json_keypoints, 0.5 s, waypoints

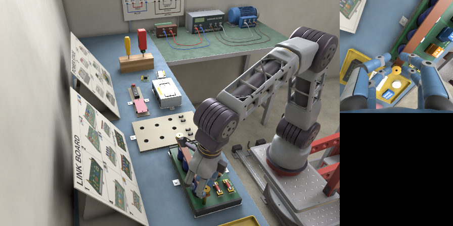R 822 188 101, 4 -5 -100, -82 -57 0, 17, tips 18 -19 145, 18 14 144, -18 18 146, -18 -18 146. Base. Camera 1037 592 715, -23 -75 -62, -96 29 0
{"arm": {"points": [817.2, 194.9, 220.4, 837.0, 199.0, 100.7, 806.8, 178.0, 100.6], "thumb": [18.2, -18.7, 144.6], "index": [18.4, 14.1, 144.3], "middle": [-18.4, 18.1, 145.9], "ring": [-18.4, -17.8, 146.2]}, "base": [0.0, 0.0, 0.000]}

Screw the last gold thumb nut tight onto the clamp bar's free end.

{"arm": {"points": [816.9, 195.2, 220.3, 829.5, 194.4, 100.5, 813.0, 183.1, 100.5], "thumb": [18.1, -7.8, 139.5], "index": [18.4, 0.0, 137.6], "middle": [-18.4, -5.6, 135.1], "ring": [-18.4, 7.0, 134.5]}, "base": [-0.2, -0.4, 0.000]}
